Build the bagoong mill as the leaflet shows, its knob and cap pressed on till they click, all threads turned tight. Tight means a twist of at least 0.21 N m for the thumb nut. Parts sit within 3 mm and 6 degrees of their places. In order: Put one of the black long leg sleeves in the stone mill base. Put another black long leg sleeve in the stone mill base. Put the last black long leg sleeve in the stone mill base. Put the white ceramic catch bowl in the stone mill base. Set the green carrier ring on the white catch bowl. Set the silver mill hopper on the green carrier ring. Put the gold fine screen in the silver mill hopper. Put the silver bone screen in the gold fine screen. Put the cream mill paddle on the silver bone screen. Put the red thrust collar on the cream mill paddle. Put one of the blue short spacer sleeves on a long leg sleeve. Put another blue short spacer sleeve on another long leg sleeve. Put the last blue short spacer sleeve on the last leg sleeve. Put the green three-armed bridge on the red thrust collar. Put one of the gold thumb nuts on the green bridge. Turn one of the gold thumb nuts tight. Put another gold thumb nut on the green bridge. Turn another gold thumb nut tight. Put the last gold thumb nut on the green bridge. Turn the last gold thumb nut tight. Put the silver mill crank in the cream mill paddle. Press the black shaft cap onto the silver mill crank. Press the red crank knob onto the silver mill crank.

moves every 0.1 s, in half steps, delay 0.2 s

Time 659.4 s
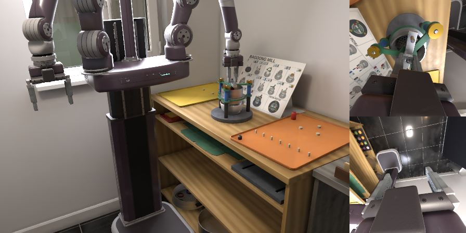C522 R401574466500600501412500453094e413465511 L568598610500600500400500495024e545476600

hold
L498500498500500500511
hold
hold
hold
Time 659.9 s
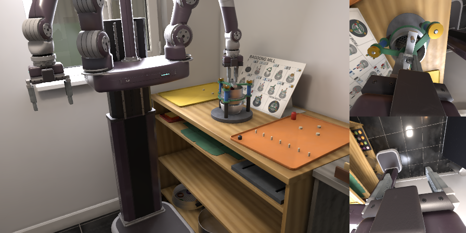C522 R401574466500600501412500453094e413465511 L568598610500600500400500495035e545476600

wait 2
L500476500
L500450500500502500500
L498424492500504500500
L498414480500506500500
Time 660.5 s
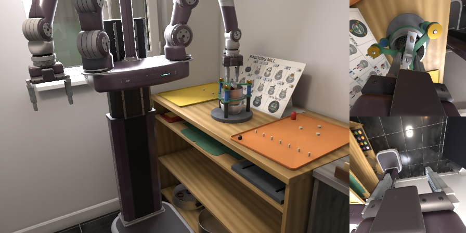C522 R401574466500600501412500453094e413465511 L568595610500600501400500496035e541473598

L497442447500508500500
L497482417500510502500
L498518404500510502500
L500546404498510500500
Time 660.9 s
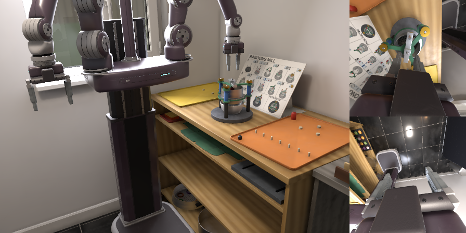C522 R400574466500600501412500453094e413465511 L568581600501600502400501502035e532465589

L499556406498510500500e552526458
L496558405498510500500
L496558405498510500500
L494558405498510500500
